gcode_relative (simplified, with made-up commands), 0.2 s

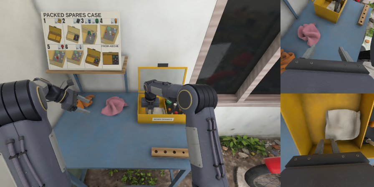R 577 -61 68, 0 0 -100, 0 -100 0, 25. L 503 297 206, 22 -60 -77, -94 -35 0, 79. Base. Head 0 41. Camera 58 1 697, 75 0 -66, 0 -100 0

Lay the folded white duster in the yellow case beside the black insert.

T1 G91 G1 X-2.1 Y1.0 Z-16.6 A-1.5 B-0.4 C0.0 S24.9
